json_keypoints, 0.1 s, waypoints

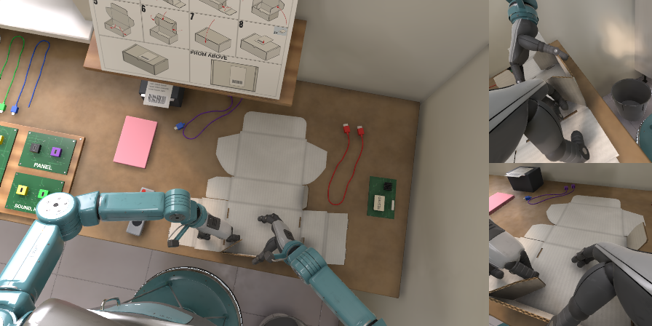R 357 -236 43, -25 59 -76, 94 -4 -34, 96, tips 14 -18 120, 22 110 122, 4 112 123. L 342 -120 7, -25 1 -97, -3 100 2, 28, tips 17 -18 107, 16 -77 108, 6 -44 74. Base. Camera 292 -204 1286, 22 3 -98, 14 -99 0
{"right": {"points": [387.0, -307.5, 134.5, 302.6, -233.5, 62.5, 411.5, -238.6, 23.0], "thumb": [14.3, -17.8, 120.3], "index": [21.6, 109.8, 121.8], "middle": [4.1, 111.9, 122.6]}, "left": {"points": [372.6, -121.2, 122.9, 341.5, -96.0, 7.3, 342.9, -143.4, 6.3], "thumb": [16.6, -18.0, 106.6], "index": [15.9, -77.2, 108.0], "middle": [6.2, -43.7, 74.4]}, "base": [0.0, 0.0, 0.000]}

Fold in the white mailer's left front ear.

{"right": {"points": [382.3, -307.6, 111.9, 291.3, -233.8, 48.4, 395.9, -239.0, -1.5], "thumb": [16.3, -15.8, 121.3], "index": [21.6, 109.9, 121.7], "middle": [-10.9, 104.9, 125.6]}, "left": {"points": [366.7, -80.0, 127.4, 355.1, -53.8, 8.4, 356.7, -101.8, 7.4], "thumb": [17.0, -17.3, 106.4], "index": [15.9, -76.2, 108.0], "middle": [6.2, -43.7, 73.6]}, "base": [0.1, -0.2, 0.001]}
